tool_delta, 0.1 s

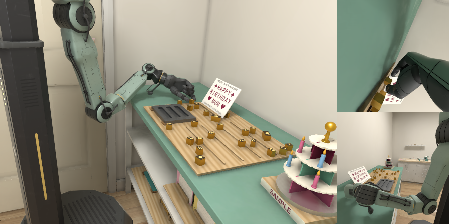R 139 418 1227, 62 34 -71, 73 9 68, 17, tips 19 31 148, 20 81 150, 8 52 90, -13 48 80. Base. Camera 452, 2 38 93, 100 -6 0

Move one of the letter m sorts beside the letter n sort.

R500517477503499498514t500489500i499512500m500500500r500500500 B500500500
